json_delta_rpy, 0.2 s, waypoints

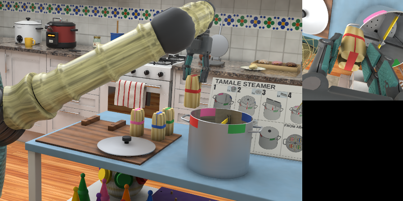R 737 -415 312, -16 -4 -99, 23 -97 0, 50. Camera -543 -1225 566, 77 60 -23, 63 -78 5

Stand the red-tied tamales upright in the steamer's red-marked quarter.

{"arm": {"position": {"x": -20.0, "y": -42.9, "z": -1.0}, "rotation": {"roll": -0.3, "pitch": 0.3, "yaw": 0.0}, "grip": 0.36}}
